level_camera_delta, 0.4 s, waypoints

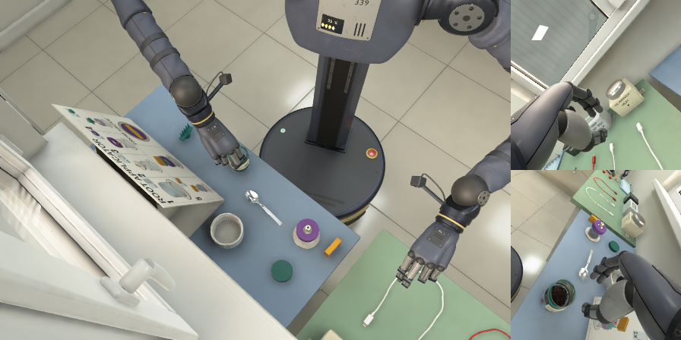R -122 1012 508, 0 100 -1, 66 -1 -75, 41, tips 15 18 125, 23 74 126, 7 74 125, -10 40 67, -22 39 60. L 290 971 179, -21 84 -49, 63 50 59, 26, tips 14 -26 124, 23 -67 125, 6 -67 125, -10 -40 66, -21 -39 60. Base. Camera 1144, -5 91 41, 100 5 0

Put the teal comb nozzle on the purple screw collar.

R410512580501482501483t500506500i500496500m500496500r500500499l501500500 L500500500500500500501t500500500i500500500r500500499l500500500 B500500500
